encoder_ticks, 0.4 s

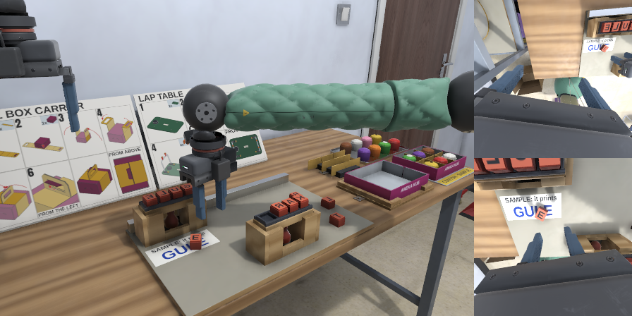R joints 68 11 -84 89 -112 91 49, 728 176 886, -1 0 -100, 46 -89 0, 44. L joints 61 69 -54 113 84 -101 40, 682 456 1096, 0 0 -100, 0 -100 0, 110. Torso joints 752. Camera 122 310 1227, 89 -28 -35, -30 -95 -1
2823,2169,1092,3058,777,3084,2611,44,2745,2838,1430,3336,3002,894,2503,110,752

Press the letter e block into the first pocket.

2843,2130,1032,2993,795,3018,2155,44,2745,2838,1430,3337,3002,894,2505,110,752
